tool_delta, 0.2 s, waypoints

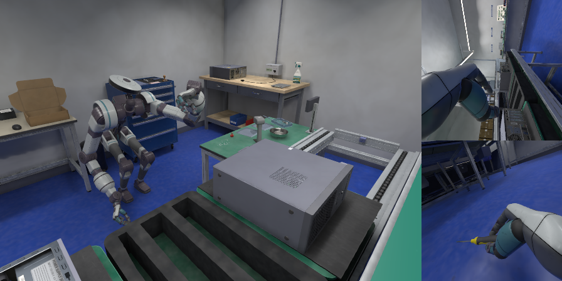R -697 1404 1480, 74 62 -26, -32 -1 -95, 7, tips 22 39 153, 24 77 155, 9 56 78. L -120 390 1259, 39 48 -79, 76 32 57, 24, tips 21 -27 153, 22 -89 155, 9 -54 93. Base. Camera 1496, 0 41 91, 100 1 0

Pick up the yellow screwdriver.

R512500491499502500493t503521493i503479493m500500500 L500500500500500499499t500500500i500500500m500500500 B501500500
